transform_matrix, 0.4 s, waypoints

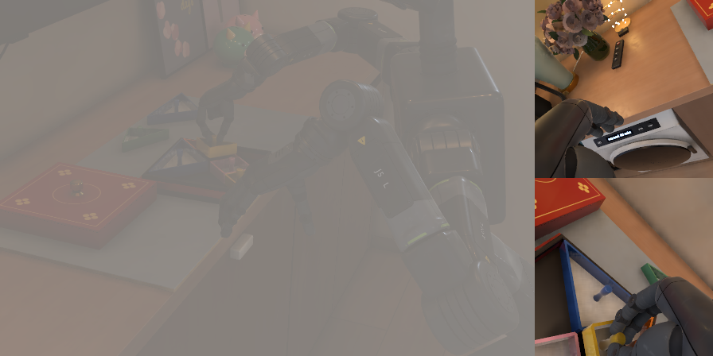R 479 -306 98, 1 -3 -100, 99 -15 2, 5, tips 16 38 124, 24 59 125, 7 57 125, -10 42 56, -22 42 51. L 325 377 242, 0 0 -100, -100 0 0, 96, tips 15 12 123, 21 -106 124, 4 -106 125, -13 -107 122, -28 -104 102. Base. Camera 281 1496 837, 4 -91 -42, -100 -6 4
right matrix: 0.148 0.989 0.013 0.479 0.989 -0.148 -0.027 -0.306 -0.025 0.017 -1.000 0.098; gripper: 0.005; thumb: 0.016 0.038 0.124; index: 0.024 0.059 0.125; middle: 0.007 0.057 0.125; ring: -0.010 0.042 0.056; little: -0.022 0.042 0.051
left matrix: 0.000 -1.000 -0.001 0.325 -1.000 0.000 -0.001 0.377 0.001 0.001 -1.000 0.242; gripper: 0.096; thumb: 0.015 0.012 0.123; index: 0.021 -0.106 0.124; middle: 0.004 -0.106 0.125; ring: -0.013 -0.107 0.122; little: -0.028 -0.104 0.102
base: 0.000 0.000 0.000

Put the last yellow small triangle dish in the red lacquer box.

right matrix: 0.146 0.989 0.012 0.479 0.989 -0.146 -0.029 -0.306 -0.027 0.016 -1.000 0.079; gripper: 0.000; thumb: 0.016 0.048 0.120; index: 0.023 0.054 0.123; middle: 0.006 0.051 0.123; ring: -0.011 0.042 0.056
left matrix: 0.000 -1.000 -0.001 0.325 -1.000 0.000 0.000 0.377 0.000 0.001 -1.000 0.242
